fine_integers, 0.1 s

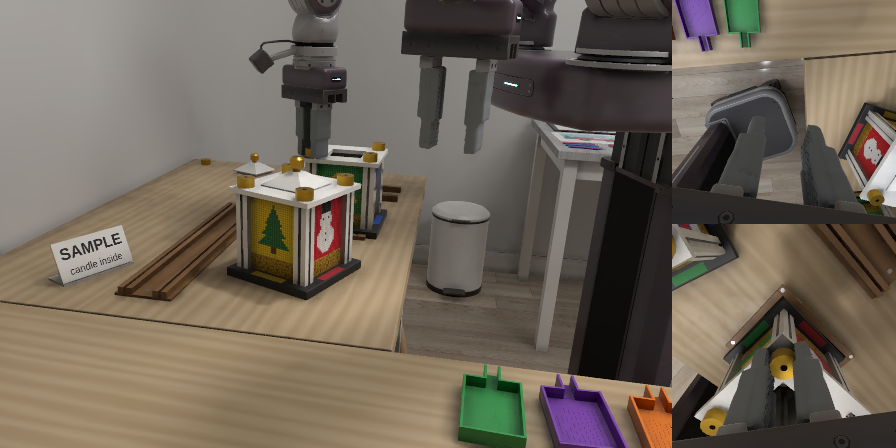R 421 -12 132, -1 0 -100, 64 -77 0, 20. L 303 346 217, 0 0 -100, 87 -50 0, 32. Base. Camera 452 899 314, -7 -95 -32, -100 7 3
42105,-1201,13228,29526,10699,-111,1970,30289,34620,21744,27176,15693,35,3182,0,0,0

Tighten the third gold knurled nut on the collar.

42134,-1167,13271,29514,10720,-130,1390,30286,34615,21748,27182,15697,44,3182,15,20,1
